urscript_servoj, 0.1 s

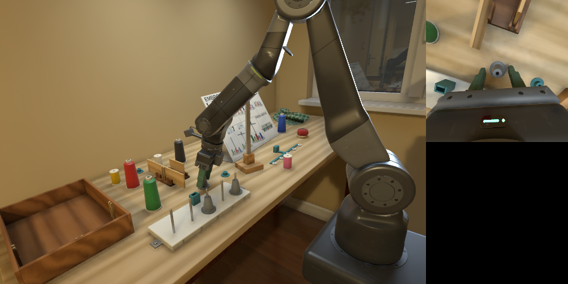R joints -21 31 102 2 30 -4, 526 113 28, 27 12 -96, 40 -92 0, 51. Torso joints 330. Base. Camera -32 606 419, 67 -66 -33, -72 -69 -7
servoj([-0.3661, 0.5416, 1.7719, 0.0304, 0.5318, -0.0640])
rq_move(137)
set_torso([0.330])
set_base([0.000, 0.000, 0.0000])

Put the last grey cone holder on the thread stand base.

servoj([-0.3656, 0.5514, 1.7757, 0.0315, 0.5169, -0.0650])
set_base([0.000, 0.000, 0.0005])
